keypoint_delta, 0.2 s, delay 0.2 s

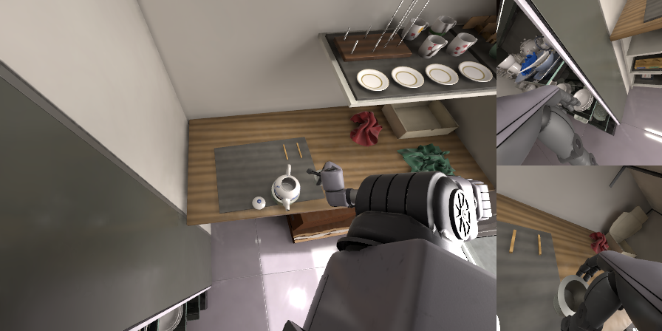R 349 856 376, 0 100 0, 55 0 83, 72, tips 15 3 124, 24 90 125, 5 90 125, -12 41 60, -27 39 54. L -116 878 -320, 8 100 -4, 86 -9 -51, 96, tips 15 12 123, 26 -105 124, 5 -106 125, -16 -106 122, -40 -102 103. Base. Head -60 63. Camera 988, 0 89 45, 100 0 0

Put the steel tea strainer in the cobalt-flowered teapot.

R450427488512500508488501489t500507501i500498501m500497500r500499502l500499502 L500500500499500500499500500t500500500 B500500500 E501500
